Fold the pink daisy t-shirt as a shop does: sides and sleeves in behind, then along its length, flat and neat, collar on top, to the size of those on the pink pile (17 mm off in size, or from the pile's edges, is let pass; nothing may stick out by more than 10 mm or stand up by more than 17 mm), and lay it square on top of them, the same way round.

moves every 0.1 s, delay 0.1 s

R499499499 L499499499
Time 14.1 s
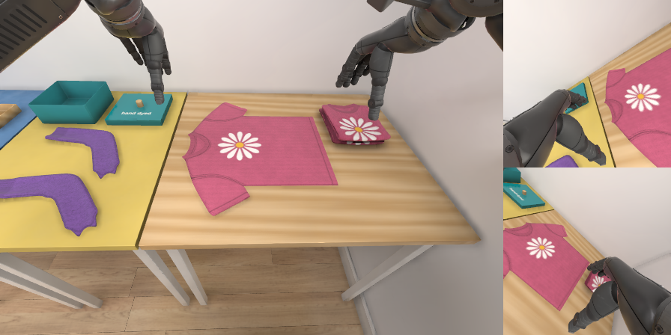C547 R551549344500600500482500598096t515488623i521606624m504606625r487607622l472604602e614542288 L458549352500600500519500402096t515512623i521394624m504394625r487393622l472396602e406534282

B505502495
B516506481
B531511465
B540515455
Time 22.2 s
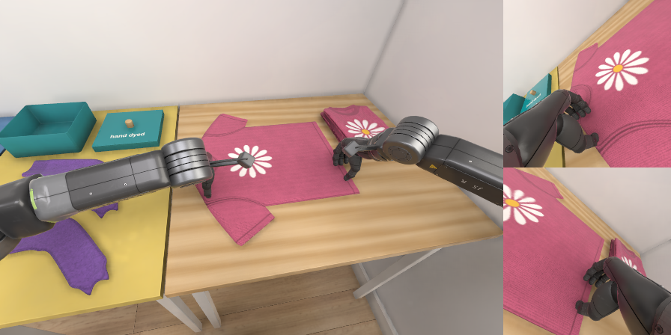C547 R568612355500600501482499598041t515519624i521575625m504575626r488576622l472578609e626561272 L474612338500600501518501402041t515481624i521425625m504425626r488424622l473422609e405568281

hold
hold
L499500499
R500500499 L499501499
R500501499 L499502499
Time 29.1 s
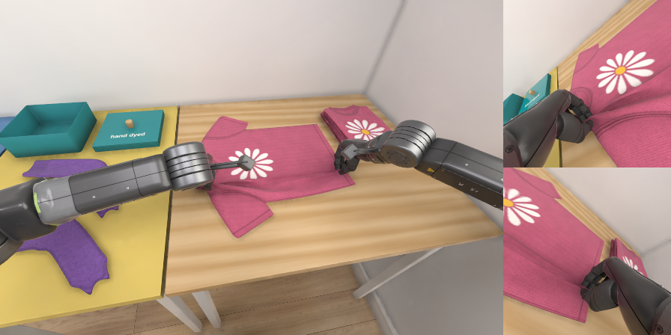C547 R568614356499600503482497598000t516543622i520558624m504558624r488554622l472556609e626561272 L474614339500600502518502402000t516455622i521441625m504441624r488445622l472442609e406569282

Ri500482493r500499500 Ll500501500
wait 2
R500498498499501499500m500492497l500499500 L499499498
R501494498t503527486 L499494497
R501488498 L498489497
R500482497 L498483497i499518493
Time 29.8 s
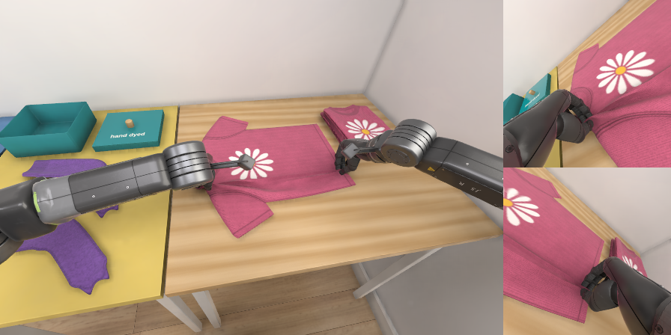C547 R568613355500600502482498598000t516543622i520558625m504558624r488553622l472555609e626561272 L474613338500600501518501402000t516455622i521441625m504441624r488445622l472443609e406569281

R499478496m501492497 L498480496
R500478496499500499500 L498479496
R500478496t504527486r500499500 L498478496
R499477496500500500500i500481492 L499477496
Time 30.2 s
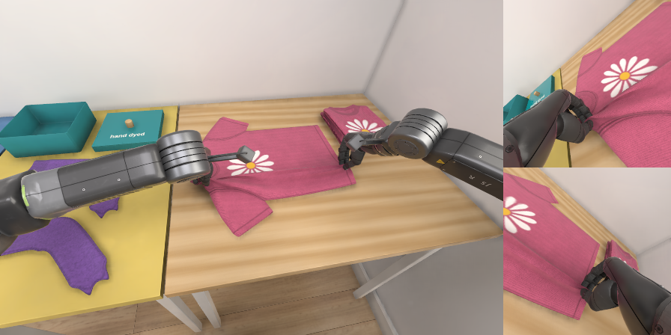C547 R568607354500600502483498598000t516543622i520558625m504558624r488553622l472555609e627559271 L474607337500600501518501402000t515455621i520441625m504442624r488445622l472443609e405566282

R499477495l500499500 L499478494
R499478494t503528485m500491496 L499478494e500487502
R499479494t503528485 L499480494e499487501
R499482494501500500500 L499481495501500500500
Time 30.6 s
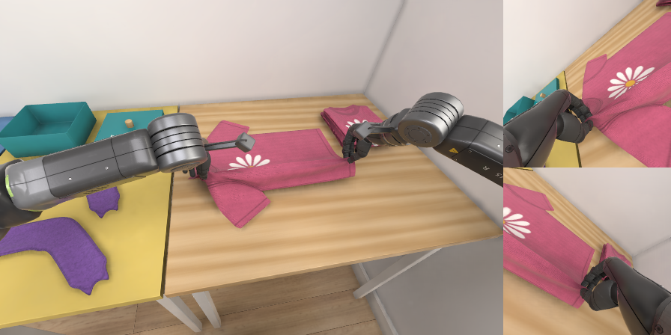C547 R568598353500600502483498598000t516543622i521558625m504558625r488552622l472554609e627557271 L474598335500600501518501402000t515455621i520441625m504442624r488445622l472443609e404562282

R499484495 L499484495
R499487496 L499487496
R498491497 L499492497
hold
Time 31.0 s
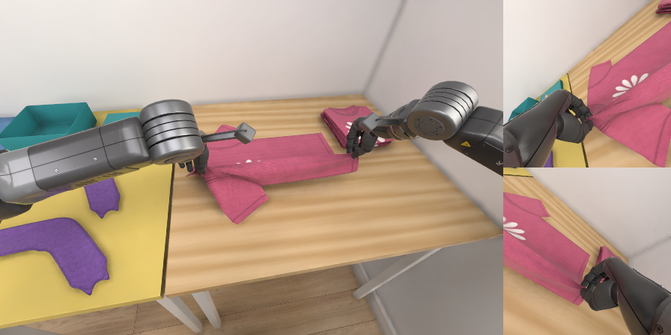C547 R568592351500600503483498598000t516543622i521558625m504557625r488552622l472554609e628556270 L474592334500600502518502402000t515455621i520441625m504442624r488445622l472443609e404559282

hold
hold
hold
R499494498501500500500 L499494497501500500500
R499489496 L499489496502500500500
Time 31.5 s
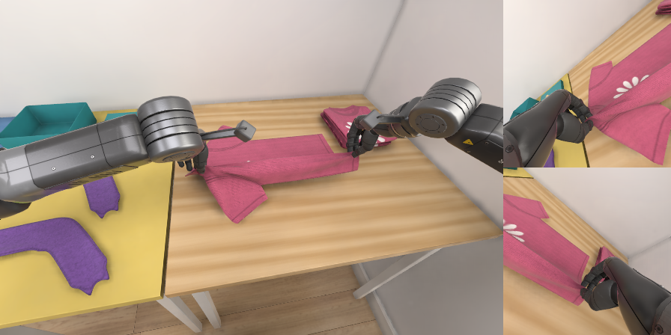C547 R568591351500600502483498598000t516543622i521558625m504557625r488552622l472554609e627556270 L474592334500600502518502402000t515455621i520441625m504442624r488445622l472443609e404558282

R500484494502500500500 L499484494
R500482493502500500500 L500483493502500500500
R499481493502500501500 L500482493502500501500
R499479492502500501500 L499480493502500501500
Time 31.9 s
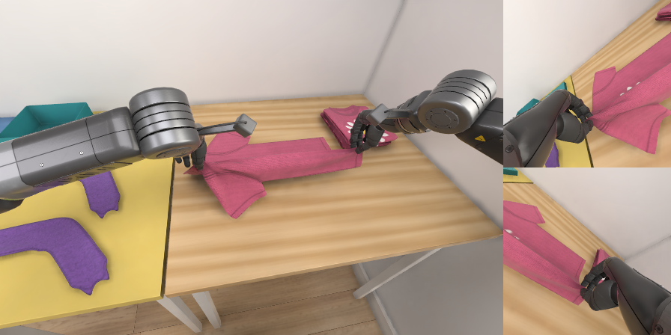C547 R568586349500600505483495598000t516543622i521558625m504557625r488552622l472554609e628555269 L474586332499600505518505402000t515455621i520441625m504442624r488445622l472443609e404556283

R499478492 L499478492502500500500
R499476491502500500500 L499477490502500500500
R499476490502499500500 L499476490502500500500e500483500
R499474489503499500500 L500475489503500501500e498476499
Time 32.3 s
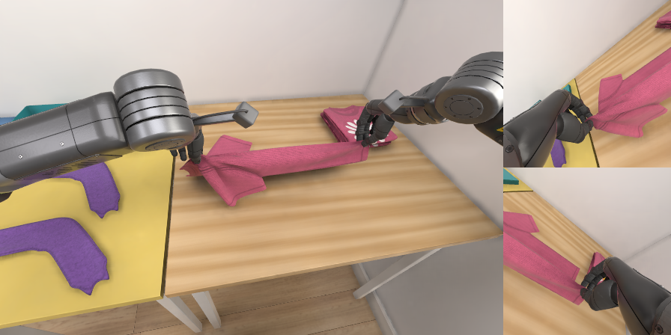C547 R568578347499600507483493598000t516543622i521558625m504557625r488552622l472554609e629553268 L474578329499600508518508402000t515455621i520441625m504442624r488445622l472443609e404553283

R500473489503500501500 L500473489e499470498
R500472488 L500473488502500501500e498467496
R500472487502500500500 L499472488502500500500e498467494
R499472487502500500500 L499472487503500500500e497467492
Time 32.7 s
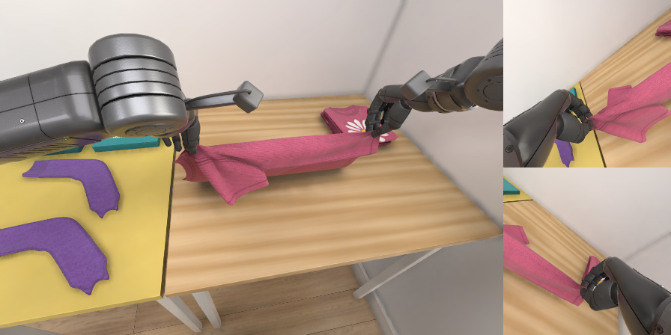C547 R568568343498599511483489598000t516543622i521558625m504557625r488552622l472554609e630551266 L474568325498599511518511402000t515455621i520441625m504442624r488445622l472443609e403542282

R499472487502500500500 L499472486e498465490
R500471486502500501500 L500471486502500501500e498464489
R500471486 L500471486502500501500e500465489
R500471485502500500500 L500471486502500500500e501472489
